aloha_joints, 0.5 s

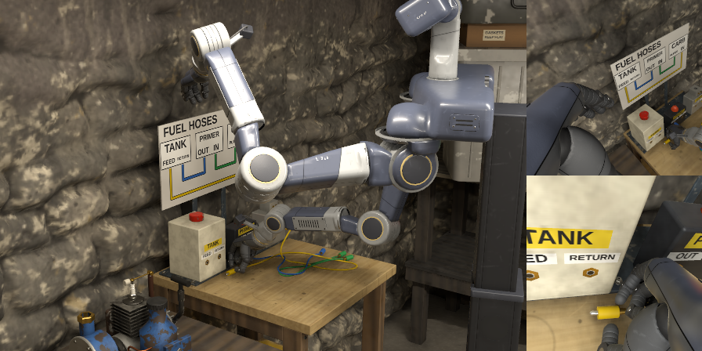R joints -18 24 35 61 -23 -39 49, 616 -264 14, 29 25 -92, 65 -76 0, 14, tips 17 27 106, 17 67 108, 7 44 74, -10 40 66, -21 39 59. L joints 28 92 -35 71 91 -93 14, 536 77 583, -14 -43 -89, -78 60 -17, 96, tips 15 12 123, 21 -106 124, 4 -106 125, -13 -107 122, -28 -104 102. Torso joints 739. Base. Camera -56 1700 907, 27 -92 -28, -96 -28 0
[0.483, 1.605, -0.616, 1.243, 1.583, -1.616, 0.251, 1.00, 0.015, 0.012, 0.123, 0.021, -0.106, 0.124, 0.004, -0.106, 0.125, -0.013, -0.107, 0.122, -0.028, -0.104, 0.102, -0.306, 0.417, 0.617, 1.063, -0.404, -0.685, 0.855, 0.14, 0.017, 0.027, 0.106, 0.017, 0.067, 0.108, 0.007, 0.044, 0.074, -0.010, 0.040, 0.066, -0.021, 0.039, 0.059, 0.739, 0.000, 0.000, 0.000]

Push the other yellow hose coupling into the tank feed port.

[0.483, 1.606, -0.616, 1.242, 1.583, -1.616, 0.251, 1.00, 0.015, 0.012, 0.123, 0.021, -0.106, 0.124, 0.004, -0.106, 0.125, -0.013, -0.107, 0.122, -0.028, -0.104, 0.102, -0.300, 0.386, 0.605, 1.039, -0.365, -0.627, 0.818, 0.14, 0.017, 0.027, 0.107, 0.018, 0.068, 0.107, 0.007, 0.044, 0.074, -0.010, 0.040, 0.066, -0.021, 0.039, 0.059, 0.739, 0.000, 0.000, 0.000]
